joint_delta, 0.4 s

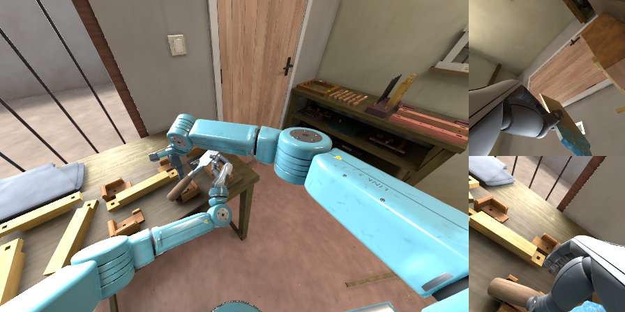R joints 87 -7 -88 58 64 -60 47, 557 135 146, -15 7 -99, 90 43 -11, 53, tips 15 13 124, 21 81 125, 4 81 125. L joints 49 5 -84 69 -76 -71 39, 599 8 160, 85 50 17, -40 82 -40, 0, tips 36 -52 119, 18 -46 122, 7 -45 63. Torso joints 314. Base. Head -9 43. Camera 148 -13 575, 72 -11 -68, -15 -99 0

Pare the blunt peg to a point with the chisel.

R494499491504491500493501t500500500i500500500m500500500 L500501500502500501497500t483491496i502510495m500500500 B500500500
